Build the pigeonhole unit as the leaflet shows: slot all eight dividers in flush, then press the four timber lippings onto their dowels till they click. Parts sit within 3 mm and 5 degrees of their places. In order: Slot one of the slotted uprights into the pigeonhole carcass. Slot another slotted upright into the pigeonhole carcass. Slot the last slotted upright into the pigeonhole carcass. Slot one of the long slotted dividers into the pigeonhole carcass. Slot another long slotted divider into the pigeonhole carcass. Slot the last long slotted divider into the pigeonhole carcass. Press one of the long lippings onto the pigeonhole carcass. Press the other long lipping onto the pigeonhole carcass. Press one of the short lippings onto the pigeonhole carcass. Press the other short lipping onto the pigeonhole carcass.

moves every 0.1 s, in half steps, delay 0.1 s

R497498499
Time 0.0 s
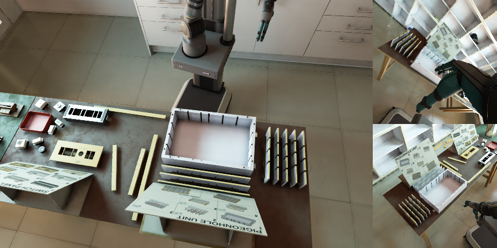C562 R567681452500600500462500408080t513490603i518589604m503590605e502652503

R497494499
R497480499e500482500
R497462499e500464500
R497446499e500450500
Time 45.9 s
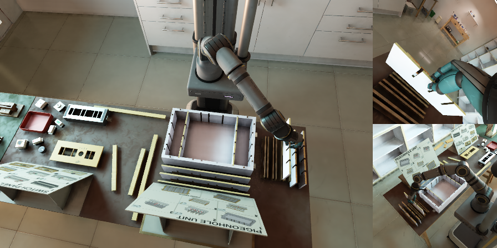C562 R581725345500600500598500481000t512534604i518547605m503547605e513657412

R370496535
R368500535502500498500
R366500536
R366500537504500497500
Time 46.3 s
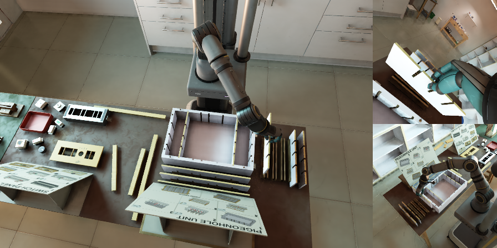C562 R560724351502600501598499482000t512534604i518547605m503547605e503651421

R366500537
R368500537
R368500537504500499500
R368500535
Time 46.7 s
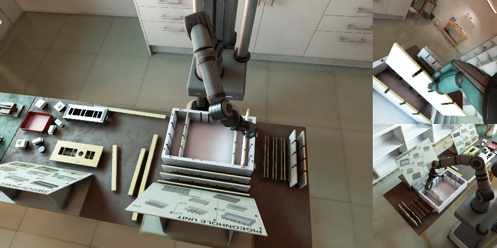C562 R538724357503600502598498482000t512534604i518547605m503547605e498647429

R366500536504500497500
R366502536
R366500536
R366502536504498499500
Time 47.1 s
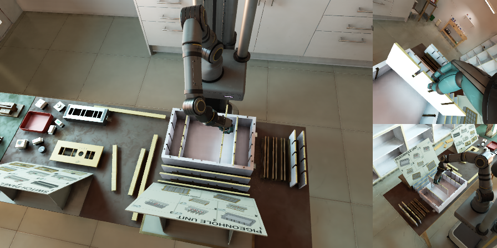C562 R516724363504600503598497481000t512534604i518547605m503547605e494646434

R372504535
R397518529
R430528519502500500500
R463526510
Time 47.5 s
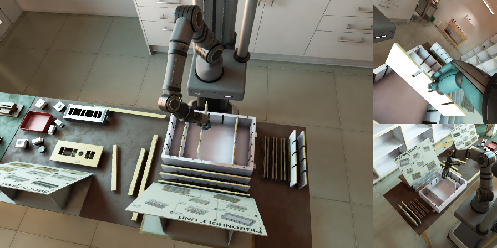C562 R496726368504600504598496482000t512534604i518547605m503547605e489647435

hold
R494506501t505532481i498478488m501487493
hold
R498500500
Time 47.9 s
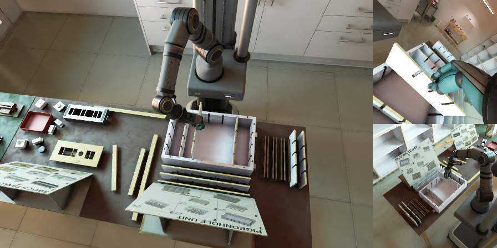C562 R493729369504600504598496482000t512534604i518547605m501547605e488648434

hold
hold
hold
R502500500
Rm504487493
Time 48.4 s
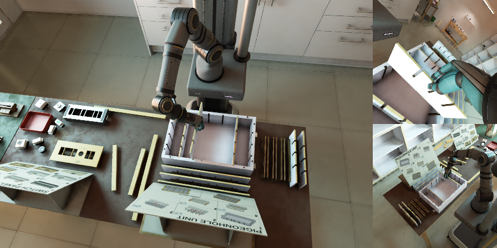C562 R493729369504600504598497482000t512534604i518547605m501546605e488648434

hold
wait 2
R500500500500498498500
R498500500500496498500
R498500498502494500500
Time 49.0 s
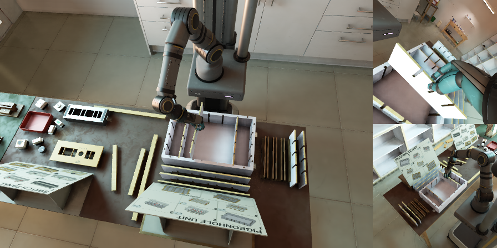C562 R494729369505600504598496483000t512534604i518547605m501546605e487648434

R498500498502492500500
R498500498502492500500
R500500500500492500500t504532481m504486492
hold
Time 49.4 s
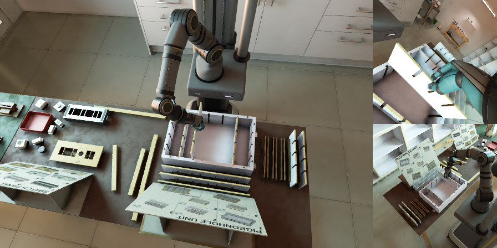C562 R493729369505600506599496487000t512534604i518547605m501546605e486649433

R500498500
hold
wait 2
R498502498500502500500
R498504500500504500500
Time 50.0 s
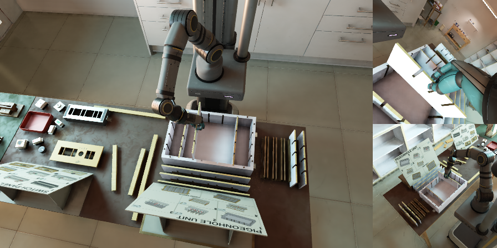C562 R493729369504600505599496488000t512534604i518546605m502546605e487649433

R498506500
R500508500
R500510500
R500512500i498477487
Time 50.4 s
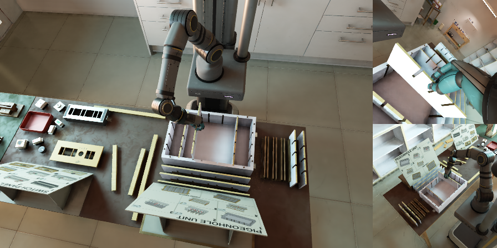C562 R493730369505600505599496487000t512534604i518546605m502546605e486649433

R500512500
R500512500498500500500
R500510500496500501500
R498510500494500501500
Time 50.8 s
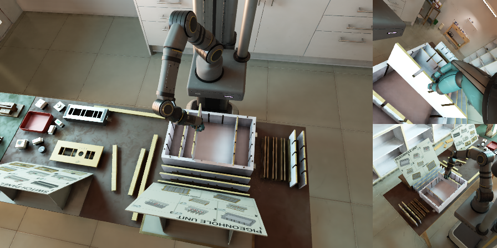C562 R493732369504600505599496487000t512534604i518546605m502546605e486650432

R498510500494500501500
R500510502494500501500
R501510504494500501500
R501508504
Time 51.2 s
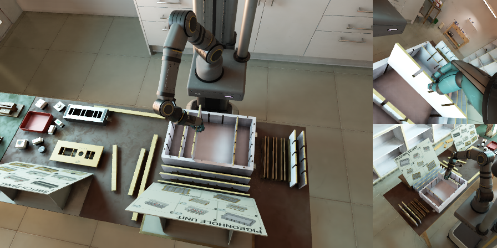C562 R493734369504600501599496487000t512534604i518546605m502546605e486649433

hold
hold
hold
R500516500
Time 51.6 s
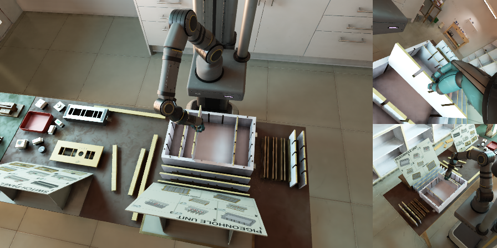C562 R493735369504600500599496487000t512534604i518546605m502546605e486649433

R500534500
R500552500
R500558500
R500562500
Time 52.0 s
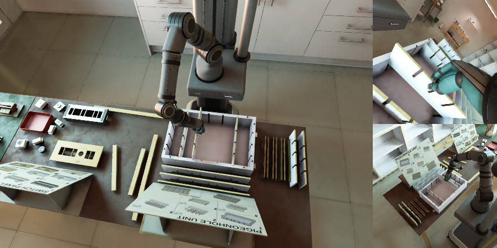C562 R493742369504600500599496487000t512534604i518546605m502546605e483652431

R500558500
R500548500
R500536500
hold
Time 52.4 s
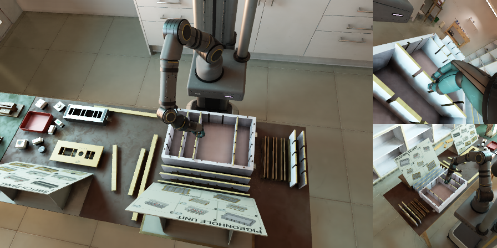C562 R493751369504600500599496487000t512534604i518546605m502546605e480655428

Rt503532482i499477487m503485491
hold
hold
R498502498t501518493i500488495m501492496
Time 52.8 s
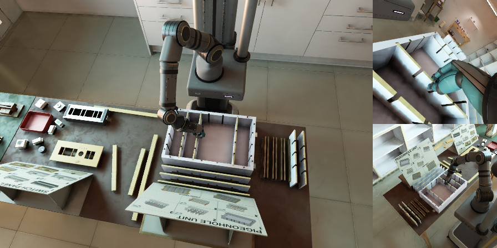C562 R493752369504600500599496487000t512534604i517546605m503546605e479656428

R498504498t500501500i501500500m499500500
Rt500499500i500501500m499501500
R500502500t500499499i500502500m500502500
R500500500t500499499i500502500m500502500
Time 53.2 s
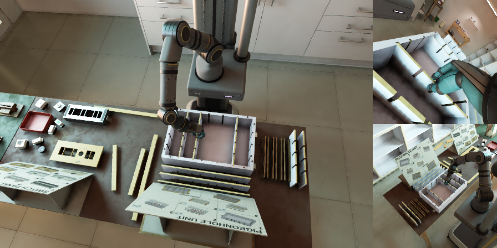C562 R493752369504600500599496487004t512532604i517549605m502548605e479656427

R500494500t500498500i500502500m500503500
R500474500t500494500i500505500m500504500
R502452500t501495500m501503500
R514426496i500502500
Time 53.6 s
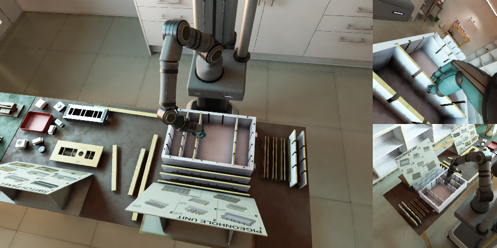C562 R493749369504600500599496487012t512527604i517553605m502552605e480654429

R535414488m501501500
R568432479500500502500
R597462470
R616486467500502502500
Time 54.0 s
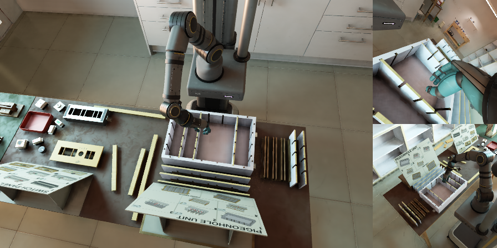C562 R503738367503600500599497487014t513526604i517553605m503553605e488649431

R624496464
R626500464500502502500
R628502463
R628500463500502502500
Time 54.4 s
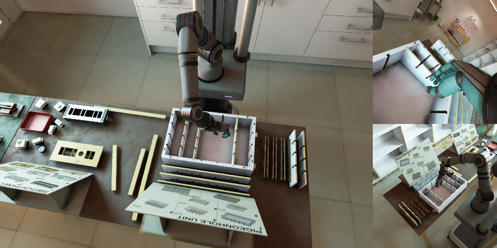C562 R521737361501600501599499486014t513526604i517553605m503553605e491649429

R628500463
R626500464498502500500
R626500462498502500500
R626498462
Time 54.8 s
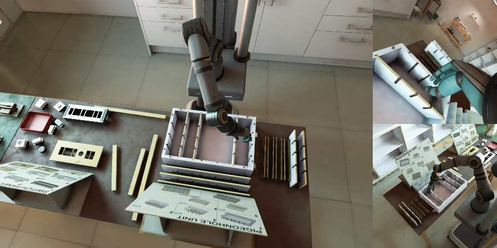C562 R545738355500600501599500485014t513526604i517553605m503553605e498652420

R626498464498502500500
R626498464
R626500464
R626500462500502498500
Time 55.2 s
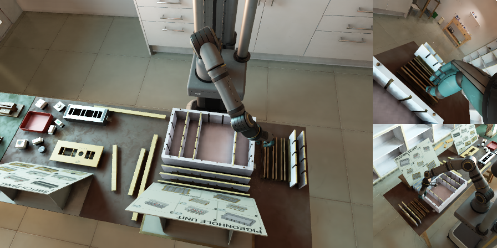C562 R567737349500600501599500484014t513526604i517553605m503553605e507657412

R626500462
R626500462498504498500
R620504465
R595520473498502500500
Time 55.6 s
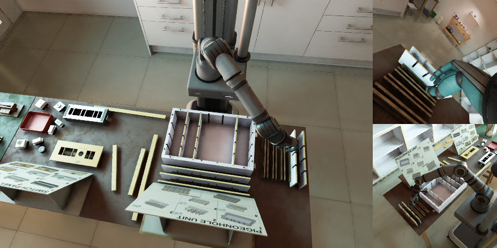C562 R588738343500600501598500483014t513526604i517553605m503553605e519665405

R564534480
R531532489
R511518494
hold
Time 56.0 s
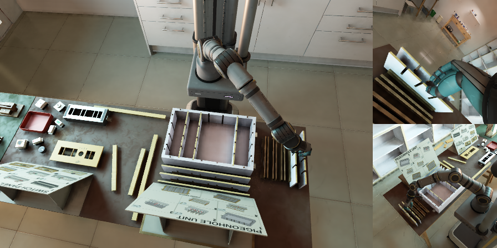C562 R596742340500600501598500482014t513526604i517553605m503553605e526672402

hold
hold
R498514498
R498530498
R500544498
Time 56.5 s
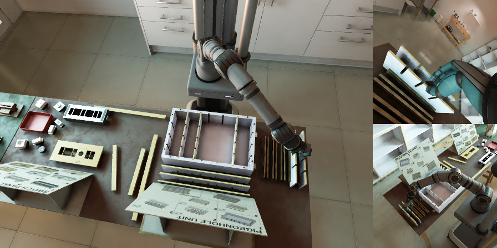C562 R597745340500600500598500482014t513526604i517553605m503553605e526673401

R500546498500502500500t500501500i500498500m500498500
R500534498t500503500i500496500m500495500
Ri500496500
R498506500t500503500i500496500m501495500
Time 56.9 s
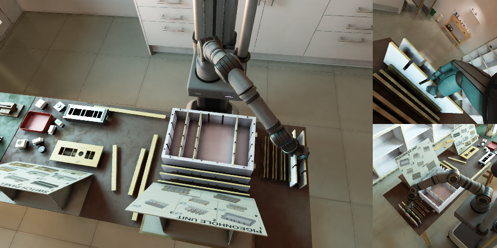C562 R597751339500600500598500482008t513528604i517550605m503549605e526676399

R498502500t500503500i500496500m501495500
R498502500i500496500m500495500
R498502500t500503500i500495500m500500499
Rt500499500i500498500m500499499
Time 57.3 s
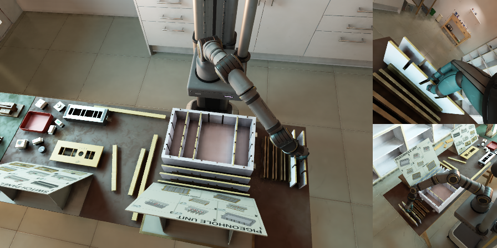C562 R597751339500600500598500482003t513530604i518546606m503546606e526676399

R496496501t501513495i499492496m500494497
R496476501t503525488i499484491m501490495
R496450501t505533481i499478487m501487493
R498414500
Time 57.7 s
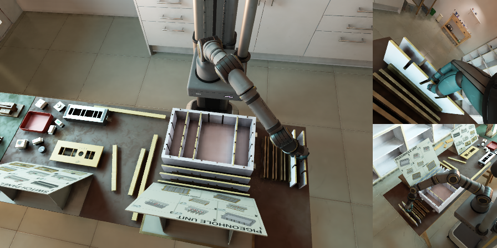C562 R597749339500600500598500482000t512532603i516545605m504545605e526675400

R496388503500502498500t505531482
R488378504500512500500
R475386508500526500500
R456418513500548500500
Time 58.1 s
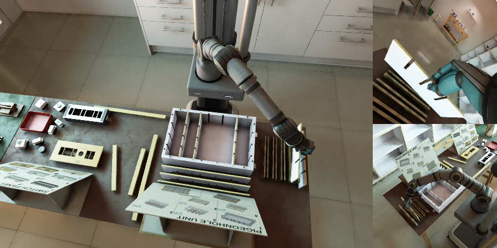C562 R595730340500600500597500476000t513533603i517545605m502545605e525666406

R440454520500566498500
R428480522502578498500
R427492524502582498500
R425496524502584498500
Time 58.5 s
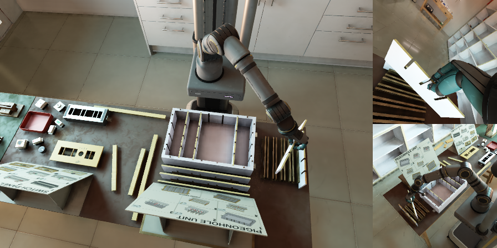C562 R585725343501600500579499439000t513533603i517545605m502544605e522652419

R425498524500584500500
R425498524500584500500
R427496524500584498500
R427496522500584498500
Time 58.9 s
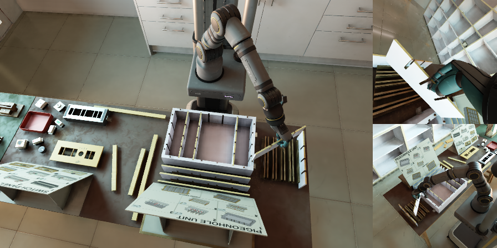C562 R573725347502600500541499409000t513533603i517545605m502544605e524645433

R427496522498586498500
R427498522498586500500
R427498522498586500500
R426498520498584502500
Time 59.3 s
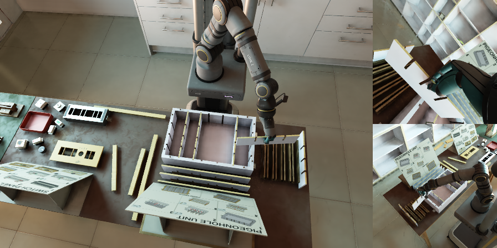C562 R561725351504600499493499400000t513533603i517545605m502544605e526643441

R427498522498584502500t503531482
R427498522498586502500e516502510
R427498522498586502500
R427498522498586502500
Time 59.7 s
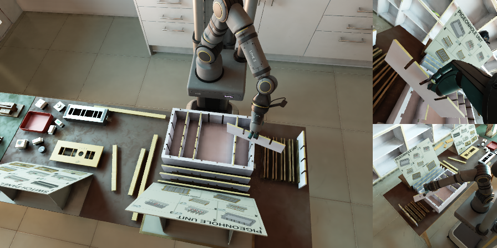C562 R549725355503600496447499415000t512533603i517545605m502544605e527643443

R427498522498584502500
R427498522499584504500
R427498524499584504500
R427498524501586504500
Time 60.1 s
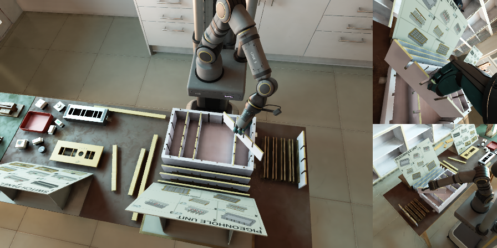C562 R537725359500600495413497450000t512533603i517545605m502544605e530644442

R427498524500586502500
R428498522500584502500
R430502521498580502500
R444516517500564502500
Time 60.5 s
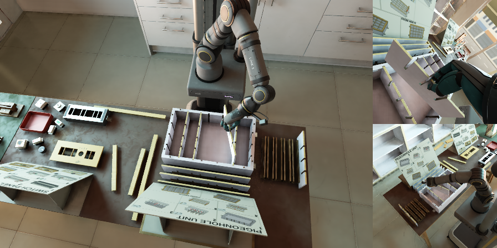C562 R526725362497600495400497491000t512533603i517545605m502544605e532646439

R459528513500546502500
R477526506500526502500
hold
R494504501500504500500
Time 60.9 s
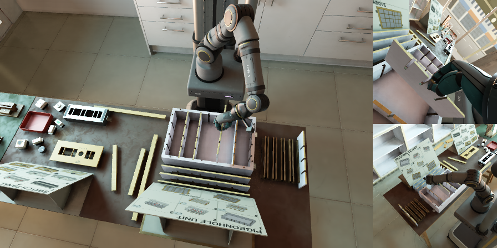C562 R520729364495600496402496517000t512533603i517545605m502544605e536649434

hold
hold
hold
R500500500500498500500
R500500500500496500500
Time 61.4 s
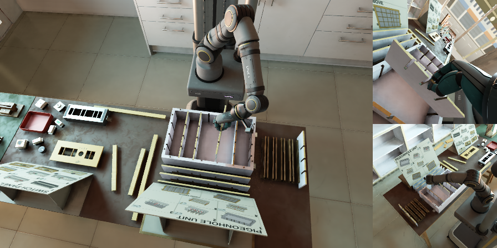C562 R519729364495600496402496518000t512533603i517545605m502544605e536649434

R500500500502494500500
R500500500502492502500
R498500500502492502500
R498500500500492502500
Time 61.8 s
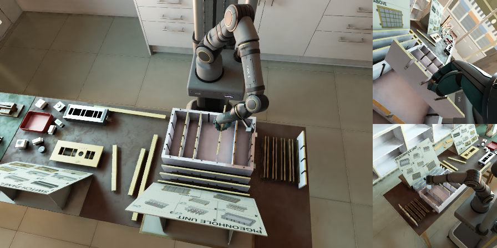C562 R520729364494600496401495514000t512533603i517545605m502544605e536649434

R498500500t502530483
hold
hold
hold
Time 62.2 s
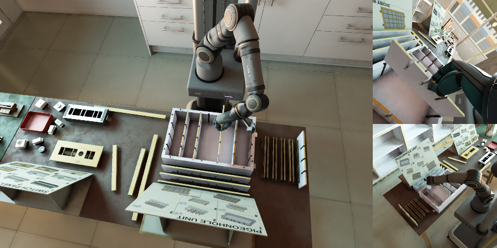C562 R520729364494600496401494512000t512533603i517545605m502545605e536648435

R498502498
R498506498502502500500
R498510498
R498512500
R498512500
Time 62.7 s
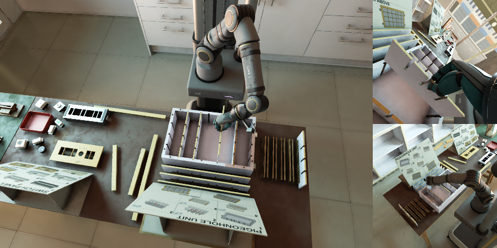C562 R520731364494600497401494513000t512533603i517545605m502545605e537649434

R498512500
R498512500
R498510500502500498500
R498510498506500497500
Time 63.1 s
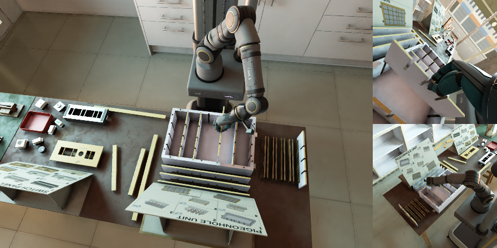C562 R520733364494600497401495513000t512533603i517545605m502545605e537650433

R498510498508500499500
R497512496
R499510494506500499500
R497508496
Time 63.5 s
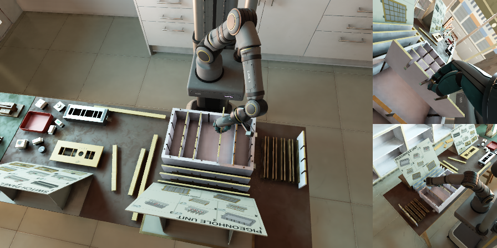C562 R520735364495600501401495513000t512533603i517545605m502545605e538651431

hold
hold
hold
hold
hold
